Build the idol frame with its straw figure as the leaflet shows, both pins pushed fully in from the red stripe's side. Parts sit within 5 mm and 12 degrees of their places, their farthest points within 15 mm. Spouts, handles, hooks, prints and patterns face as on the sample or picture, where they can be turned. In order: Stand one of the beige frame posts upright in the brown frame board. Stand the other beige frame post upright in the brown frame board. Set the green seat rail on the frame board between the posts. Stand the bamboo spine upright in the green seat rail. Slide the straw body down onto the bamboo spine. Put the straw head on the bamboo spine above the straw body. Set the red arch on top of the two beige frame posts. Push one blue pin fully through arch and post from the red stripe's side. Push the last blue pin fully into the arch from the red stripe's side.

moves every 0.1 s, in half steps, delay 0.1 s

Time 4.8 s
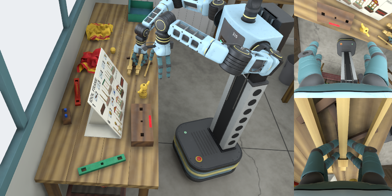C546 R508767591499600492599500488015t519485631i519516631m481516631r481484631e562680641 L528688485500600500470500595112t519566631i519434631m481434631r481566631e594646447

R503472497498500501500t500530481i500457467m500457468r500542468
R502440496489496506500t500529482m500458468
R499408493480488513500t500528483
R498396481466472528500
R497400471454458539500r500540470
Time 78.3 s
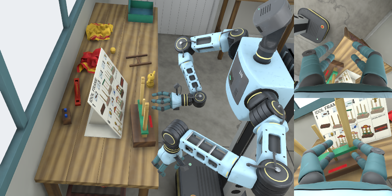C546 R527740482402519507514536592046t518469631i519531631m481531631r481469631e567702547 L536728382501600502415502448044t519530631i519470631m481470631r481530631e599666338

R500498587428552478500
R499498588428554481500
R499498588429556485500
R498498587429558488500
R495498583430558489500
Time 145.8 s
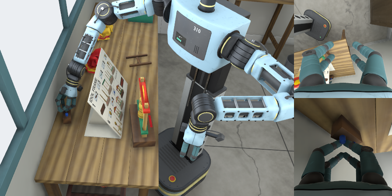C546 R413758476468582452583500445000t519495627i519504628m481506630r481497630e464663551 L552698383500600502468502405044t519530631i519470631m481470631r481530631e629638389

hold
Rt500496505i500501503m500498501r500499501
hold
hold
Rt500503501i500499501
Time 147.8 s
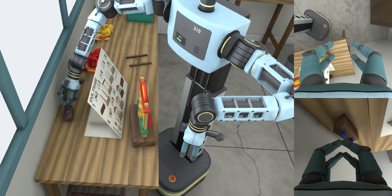C546 R415753483471582451586500449000t519492630i519505630m481506631r481494631e464659560 L552698383500600502468502405044t519530631i519470631m481470631r481530631e629638389

hold
hold
Rt500499500i500501499m500500499r500500499
Rt500493501i500509501m500508500r500492500
Rt500489501i500514501m500514500r500486500
Rt500490501i500513501r500487501
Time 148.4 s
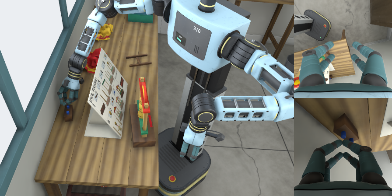C546 R415753483471582451586500449001t519490630i519507630m481508631r481492631e464659560 L552698383500600502468502405044t519530631i519470631m481470631r481530631e629638389

Rt500494500r500491500
Rt500498500r500496500
Rm500501500r500499500
R503500500
R503504500t500501500m500499500r500501500
R502510499i500499500
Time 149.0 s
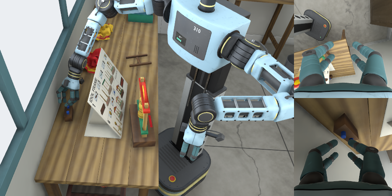C546 R415753483471582451586500449023t519480631i519520631m481520631r481480631e464659560 L552698383500600502468502405044t519530631i519470631m481470631r481530631e629638389

R502520499
R502526496m500499500r500501500
R502524496r500501500
R502516499
R503508500
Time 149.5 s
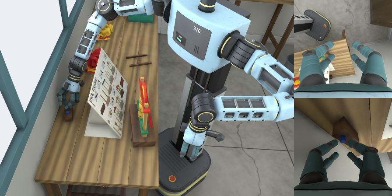C546 R415757483471582450586500449021t519481631i519519631m481519631r481481631e464661558 L552698383500600502468502405044t519530631i519470631m481470631r481530631e629638389

hold
hold
hold
Rt500505500i500494500m500496500r500505500
hold
Rt500505500m500496500r500505500
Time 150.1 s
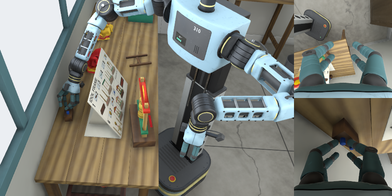C546 R415758482471582451586500449017t519483631i519516631m481517631r481483631e464662557 L552698383500600502468502405044t519530631i519470631m481470631r481530631e629638389

Rt500505500i500494500m500496500r500505500
Rt500501500i500499500m500496500r500505500
Rm500496500r500505500
Rm500496500r500505500
Rm500496500r500505500
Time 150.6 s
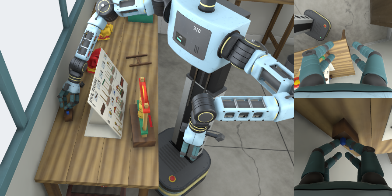C546 R415758482471582451586500449012t519486632i519514632m481512631r481490631e464662557 L552698383500600502468502405044t519530631i519470631m481470631r481530631e629638389

Rm500496500r500505500
Rm500496500
Rm500496500
Rt500503499i500496498m500498499r500503499
Rt500507498i500489496m500492497r500509496
Rt500511496i500484493m500487493r500515492
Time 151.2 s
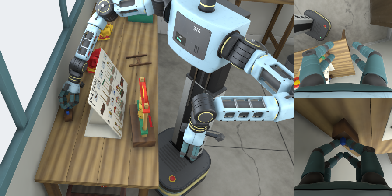C546 R415758482471582451586500449011t519486631i519514632m481508631r481494632e464662557 L552698383500600502468502405044t519530631i519470631m481470631r481530631e629638389

Rt500511495i500482492m500485492r500516491
Rt500511495m500485492r500516491
hold
hold
R503490500
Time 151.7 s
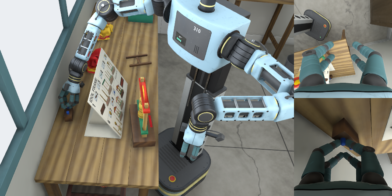C546 R415758482471582451586500449008t519488631i519513631m481507631r481496631e464662557 L552698383500600502468502405044t519530631i519470631m481470631r481530631e629638389

R503476500
R501446502
R503416500498498501500
R513390494492490506500e502448550
R530382486484482513500
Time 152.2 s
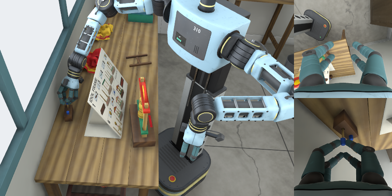C546 R415748482471581450586500449008t519488631i519513631m481507631r481496631e464658561 L552698383500600502468502405044t519530631i519470631m481470631r481530631e629638389

R547390475481470521500
R555408469480464526500
R547436472486468524500
R533462481491478517500
R520484489495488509500
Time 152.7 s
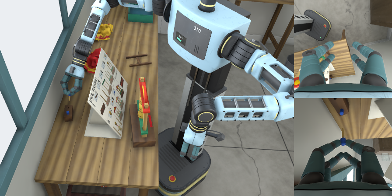C546 R424728477471570435594510468008t519488631i519513631m481507631r481496631e467651573 L552698383500600502468502405044t519530631i519470631m481470631r481530631e629638389

hold
R504498499
hold
hold
R501494502 L501494502
R501482502e497480497 L501482502e497484500
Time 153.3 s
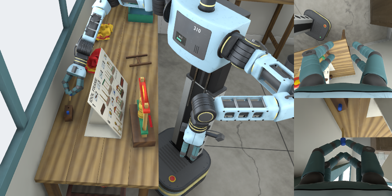C546 R425726476471568433595512471008t519488631i519513631m481507631r481496631e467651574 L552698383500600502468502405044t519530631i519470631m481470631r481530631e629638389

R501464502e497466497 L501464502e497470500
R503450500e500456500 L503450500e499460498
R504444502e500450500 L504444502e499452498
R504444502e499446498 L504444502e497446500
R501452502e499452496 L501452502e496450498
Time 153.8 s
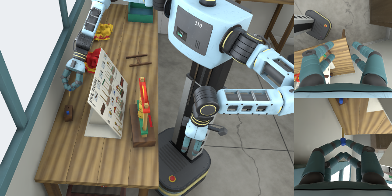C546 R425717476471568433595512471008t519488631i519513631m481507631r481496631e468644575 L552689383500600502468502405044t519530631i519470631m481470631r481530631e629632389

R501454502e498452494 L501454502e496450498
R501460502e497454493 L501460502e496448498
R501472502e497466493 L501472502e499460498
R503486500e498484494
Re498498494
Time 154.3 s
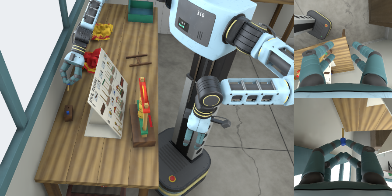C546 R425709476471568433595512471008t519488631i519513631m481507631r481496631e467633574 L552681383500600502468502405044t519530631i519470631m481470631r481530631e629621389

hold
hold
hold
R511494501500498503500 L496500508500498500500t500491500i500508500m500508500r500492500
R523488500499496511500 L488504520500494500500t500488500i500512500m500512500r500488500
R552474497496494527500 L467512542501488502500t500489500m500512500
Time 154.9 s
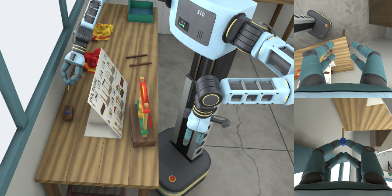C546 R426708476471568433595513472008t519488631i519513631m481507631r481496631e467633574 L552681383500600502469502405036t519526631i519473631m481473631r481527631e628620389

R573460495493492542500 L448520563501482502500t500495499i500507499m500507499r500493499
R593448495489490560500 L429526580502476499500t500498500i500501500m500501500r500499500
R606438492488488574500 L416532593500474497500t500493498i500510497m500510497r500490497
R619432489488486584500 L404536600502474496500t500499500i500501500m500501500r500499500
R631430487488488587500 L397538605501476494500t500490497i500515495m500515495r500485495e349484498
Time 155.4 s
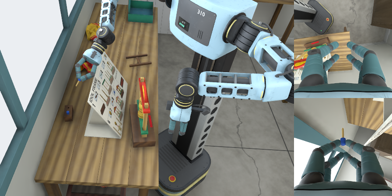C546 R444699474453550427585547477008t519488631i519513631m481507630r481496631e473639583 L538686398501600503484503401014t519515630i519484630m481485630r481516630e614617386

R638434487490490587500 L393538606501476492500t500503501i500498502m500497502r500503502
R645438489492494583500 L394538608500476490500i500497502
R648444489497498579500 L395540609499476486500r500507503
R649452491500500574500 L399542614497476484500i500496501m500496501
R652464491505504570500 L408548615497480484500
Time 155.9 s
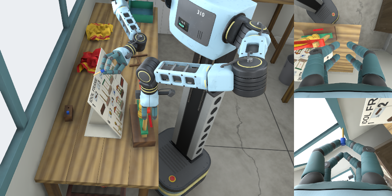C546 R473685472438512423542588479008t519488631i519513631m481507630r481496631e476651580 L514695421510599503502502400016t519517631i519484631m481484631r481516631e579616389

R655476489507506566500 L419558616496484488500
R657490485510510561500 L445570601498490494500
R657504479515512554500 L475580574
R655520473520514548500 L498570542
R652536466524514540500 L508548519501500502500
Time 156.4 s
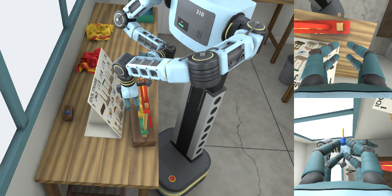C546 R506681469433487427498599485008t519488631i519513631m481507631r481496631e486676562 L501709442518598502512500401018t519517631i519483631m481483631r481517631e553625405

R644552459528514529500e628576426 L508526507
R633568452532514518500e638560438
R617582447538514506500
R601592440542512495500
R577594436543508483500
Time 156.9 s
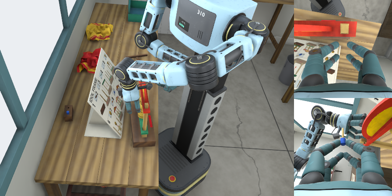C546 R534695459426491433481598509008t519488631i519513631m481507631r481496631e514692546 L502714444517598502512500401018t519517631i519483631m481483631r481517631e552629407

R553592435541504477500
R522578444532502477500
R495558458523500481500
R480534475514498486500
R480516488507498492500
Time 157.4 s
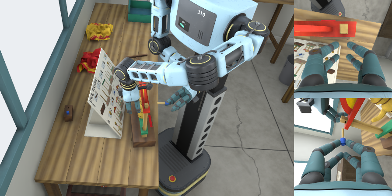C546 R542712447424517437494594532008t519488631i519513631m481507631r481496631e531694536 L502714444517598502511500401018t519517631i519483631m481483631r481517631e552629407

R486506496
hold
R497500500
hold
hold
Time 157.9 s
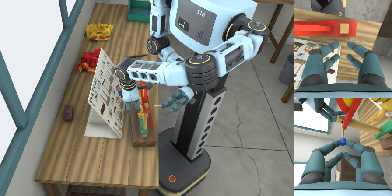C546 R539714445425520437496594534008t519488631i519513631m481507631r481496631e529694536 L502714444517598502511500401018t519517631i519483631m481483631r481517631e552629407

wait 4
R501500504
hold
hold
R501500502
hold
hold
R494498499 L503500500
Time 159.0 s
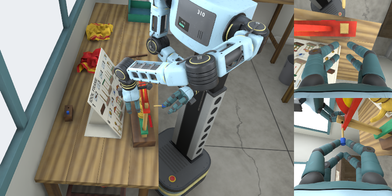C546 R539714446425520437496594534008t519488631i519513631m481507631r481496631e529694536 L502714444517598502512500401018t519517631i519483631m481483631r481517631e552629407

R483498498500500497500 L504500502
R473496496 L508500501
R471498495500500497500 L512500503
R473498496 L514500502
R480498498 L514500502
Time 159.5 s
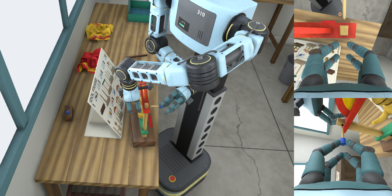C546 R535713445425521437498594534008t519488631i519513631m481507631r481496631e527694537 L503714444517598502512500401018t519517631i519483631m481483631r481517631e553629406

R487498500 L513498500
R490500500 L510498502497500500500
R493500501
hold
hold
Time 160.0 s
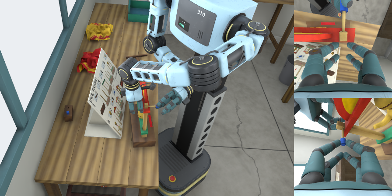C546 R531713444425521437498594534008t519488631i519513631m481507631r481496631e524694538 L505714444517599501512499401018t519517631i519483631m481483631r481517631e553628405

hold
R498500501
R496500501t500514494i500475487m500478488r500522487 L504500502
R490500500t500516492i500472484m500476485r500525484
R484498500 Li500499500
R483498498i500472484m500476485 L504500502
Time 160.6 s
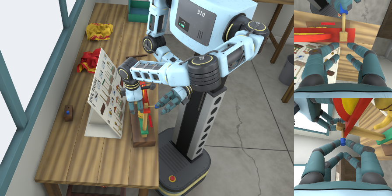C546 R530713444425521437498594534007t519489630i519512631m481506630r481496631e524694538 L505714444517599501512499401018t518517631i519483631m481483631r481517631e553628405

hold
R490500500
hold
Li500499501
hold
Rt500518491i500470482m500473482r500527481 L507500502
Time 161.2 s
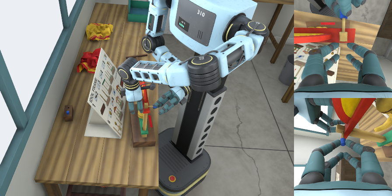C546 R529713444425521437498594534007t519488630i519512631m481506630r481496631e523693538 L505714444517599501512499401018t518517631i519483631m481483631r481517631e553628405

R490498500t500520490i500468480m500471480r500529479
R483498498i500467480r500530479 L507500502t501500500
R478498498 L508500504
R476500499 L510500502i500499500
R475500497 L512500503
R472498497 L514500504
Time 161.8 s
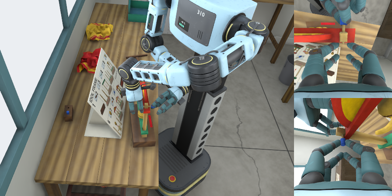C546 R526713444425522437498594534007t519489630i519512631m481506630r481496630e521693539 L505714444517599501512499401018t519517631i519483631m481483631r481517631e554628405

L514500504
Rt500521489i500469481
R493500501 L514502504
R504500502e495498494 L511502504
R504500502
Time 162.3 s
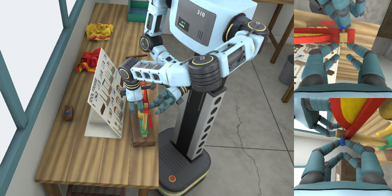C546 R525713443426522437499594534006t519488630i519511630m481506630r481496630e520693539 L505714444516599501512499401018t518517631i519483631m481483631r481517631e554628405

L508500504502500499500
hold
hold
Rt500516492i500475487m500477486r500523485 L497498503t501503500i500496500m500497500r500503500
Rt500506498i500491497m500492496r500508496 L485496497t501504500i500495500
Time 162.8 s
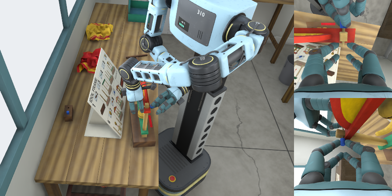C546 R525713444425522437498594534006t519488630i519511630m481506630r481496630e520693538 L505714444517599502512500401018t519517631i519483631m481483631r481517631e554628405

Rt500499500i500501500m500501500r500499500 L462490474t501504500r500503500
Rt500497500i500503500m500503500r500497500 L449486446502500499500t500503500i500498500
Rt500495500i500505500m500505500r500495500 L480490411503496500500t499500500i500501500
R503500500t500489500i500511500m500513500r500485500 L530498387503492500500e557488447
R512498503i500513500r500485500 L575508376503486500500e583486428
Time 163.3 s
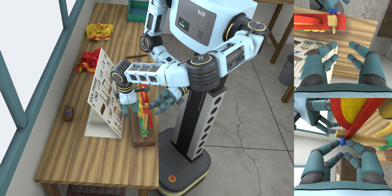C546 R525713444425521437498594534013t519485630i519514630m481509631r481493631e520693538 L499713436518598503512501401027t519521631i519479631m481480631r481520631e553629405

R528496503499498498500t500496500i500514500 L599514380503482500500e602486426
R557488508495488491500i500503500 L609520387500478500500
R577478510491476482500i500498500m500502500 L614524393500476500500
R565454507482454474500 L616530399499472498500
R530432502475438466500 L617532403496470498500
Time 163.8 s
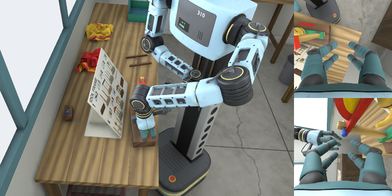C546 R533712444431523432500595532031t519478631i519525630m481521631r481479631e522694540 L519716409516598507526503403024t519520631i519480631m481480631r481520631e575626390

R482408497473426463500 L617536409496466498500
R445392495473426463500e325422569 L612536413496466498500
R415384496477436468500 L602536423496470498500e599518492
R396386499482448474500 L588532437496478498500e578520499
R382394503490464478500 L563522457e550516501
